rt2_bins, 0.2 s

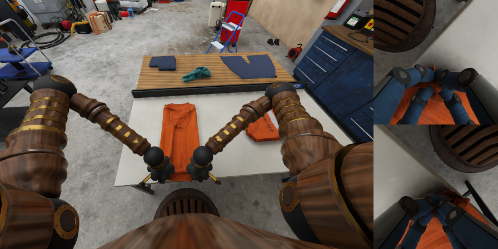R 286 -87 44, 0 0 -100, 4 100 0, 5, tips 0 -7 180, 6 3 182, -5 18 179, -17 0 175. L 302 111 43, 0 0 -100, 4 100 0, 5, tips 0 9 179, 14 -3 179, -1 -16 176, -16 -1 175. Base. Head -5 55. Camera 108 -6 815, 57 -5 -82, -9 -100 0

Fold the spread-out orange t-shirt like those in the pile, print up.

0 131 128 132 127 131 128 255 128 128 128 128 128 128 128 128 128 128 128 128 131 128 132 128 131 128 255 128 128 128 128 128 128 128 128 128 128 128 128 128 128 128 128 128
